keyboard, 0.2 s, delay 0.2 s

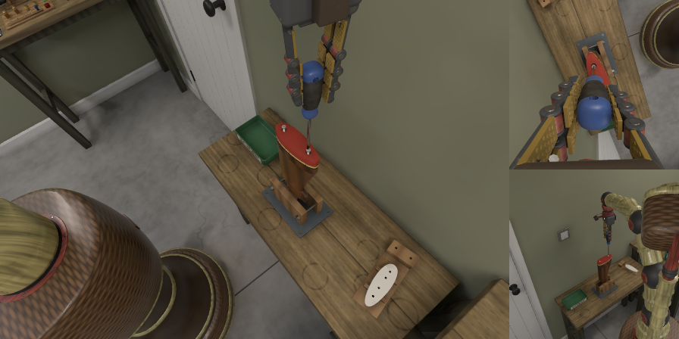R 44 306 315, 1 100 0, -95 1 -30, 30. Base. Camera 813, -12 86 51, 99 13 0

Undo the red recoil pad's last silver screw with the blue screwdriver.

> f6 x30
